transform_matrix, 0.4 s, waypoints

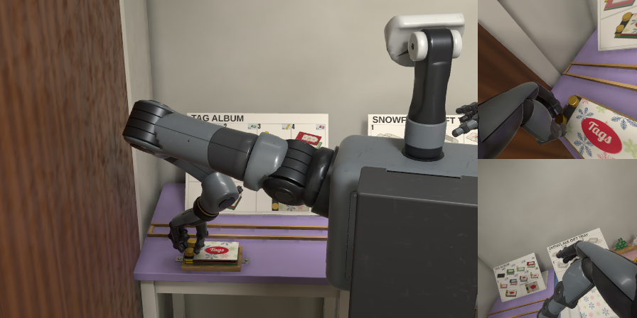R 489 -92 1213, 12 86 -50, 99 -15 -1, 96, tips 17 -13 122, 29 106 123, 6 107 125, -18 107 121. L 388 533 856, 0 0 -100, -25 -97 0, 21, tips 17 -29 123, 25 -66 125, 6 -67 125, -14 -43 56. Base. Camera -1015 39 1787, 88 23 -42, 25 -97 -1
right matrix: 0.080 0.989 0.124 0.489 0.497 -0.148 0.855 -0.092 0.864 -0.007 -0.503 1.213; gripper: 0.096; thumb: 0.017 -0.013 0.122; index: 0.029 0.106 0.123; middle: 0.006 0.107 0.125; ring: -0.018 0.107 0.121
left matrix: 0.969 -0.246 -0.002 0.388 -0.246 -0.969 0.001 0.533 -0.002 0.000 -1.000 0.856; gripper: 0.021; thumb: 0.017 -0.029 0.123; index: 0.025 -0.066 0.125; middle: 0.006 -0.067 0.125; ring: -0.014 -0.043 0.056
base: 0.000 0.000 0.000

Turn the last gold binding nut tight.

right matrix: 0.080 0.989 0.124 0.490 0.497 -0.147 0.855 -0.092 0.864 -0.007 -0.503 1.213
left matrix: 0.797 0.604 -0.004 0.391 0.604 -0.797 0.011 0.534 0.003 -0.011 -1.000 0.857; gripper: 0.028; thumb: 0.017 -0.025 0.123; index: 0.025 -0.070 0.125; middle: 0.006 -0.070 0.125; ring: -0.014 -0.042 0.061
